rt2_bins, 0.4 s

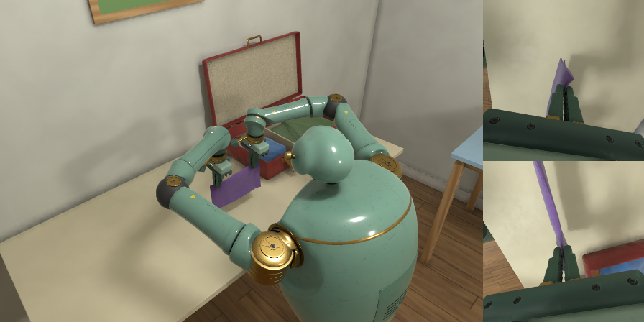R 544 -118 201, 11 -1 -99, 99 -2 11, 6. L 545 59 200, 11 0 -99, 99 -2 11, 4. Base. Camera -329 657 1037, 63 -52 -57, -66 -75 -4

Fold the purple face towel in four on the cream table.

0 167 127 110 127 126 128 239 167 127 109 129 126 128 255 128 128 128
